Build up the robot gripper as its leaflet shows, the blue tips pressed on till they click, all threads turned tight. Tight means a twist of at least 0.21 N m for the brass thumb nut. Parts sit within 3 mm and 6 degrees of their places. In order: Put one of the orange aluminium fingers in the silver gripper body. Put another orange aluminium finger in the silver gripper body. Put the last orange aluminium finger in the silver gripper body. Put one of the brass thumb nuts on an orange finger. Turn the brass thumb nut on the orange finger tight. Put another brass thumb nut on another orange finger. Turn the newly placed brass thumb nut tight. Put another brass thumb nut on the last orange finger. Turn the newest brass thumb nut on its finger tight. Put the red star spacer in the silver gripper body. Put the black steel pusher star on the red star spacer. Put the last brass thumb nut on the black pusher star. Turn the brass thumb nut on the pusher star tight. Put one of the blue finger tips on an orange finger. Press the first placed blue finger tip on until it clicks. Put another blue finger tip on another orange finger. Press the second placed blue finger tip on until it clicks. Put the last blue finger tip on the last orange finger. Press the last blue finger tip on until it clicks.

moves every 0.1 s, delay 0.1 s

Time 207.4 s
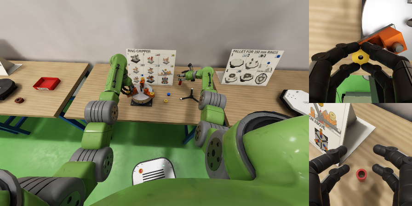C557 R559658427452562563580500561040t518472647i518528647m482528646r482472647e567601316 L450650373500600500600500495001t519508645i518491645m482493645r482509646e450590295

L499499498500555500500t499501500i500501499m500499500r500499499
L500499498500555500500t500501500i500500499r500499499
L499500498500555500500i500500499m500499500r500499500
L499499498500555500500t500499500i500503499m500502499r500497499
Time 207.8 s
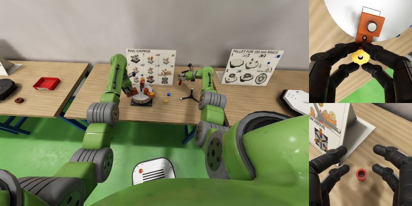C557 R559658427452562563580500561040t518472647i518528647m482528646r482472647e567601315 L450650373499600500556501417004t519510645i518489645m482491645r482510646e450594295

L499499498500555500500t499496499i500508498m500506498r500492497
L499500498500555500500t499495498i500510497m500508497r500491496
L499500498500554500500t499497499i500508497m500506498r500492497
L499499498500555500500t500499499i500505498m500503499r500495498
